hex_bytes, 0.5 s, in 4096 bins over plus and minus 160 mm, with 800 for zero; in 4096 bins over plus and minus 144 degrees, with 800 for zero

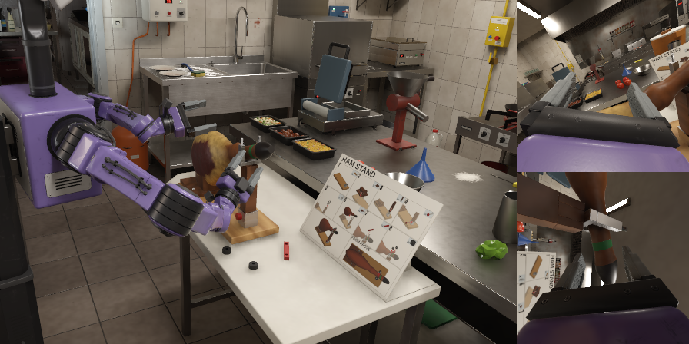R -5 495 1277, 42 -51 76, -70 -71 -9, 68. L -153 410 1481, 91 -15 38, 40 58 -71, 94. Base. Camera 774, 2 38 93, 100 -4 0

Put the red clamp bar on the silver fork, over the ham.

7EA8057D981780480946A8267AF7F48007FA7FE00D800800800
